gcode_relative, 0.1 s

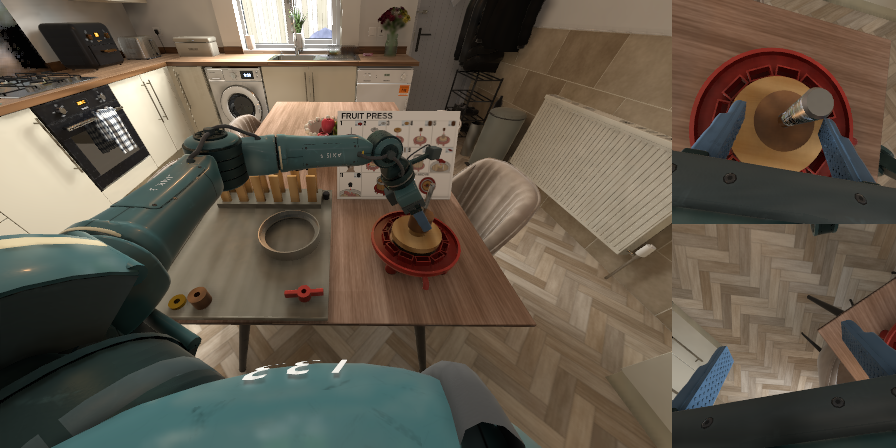R 327 -353 342, 0 0 -100, 0 100 0, 110. L 579 29 140, 25 -52 -82, -90 -43 0, 74. Base. Head 26 43. Camera 104 36 505, 66 32 -68, 43 -90 0

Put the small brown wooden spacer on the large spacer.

T2 G91 G1 X-10.8 Y13.9 Z9.0
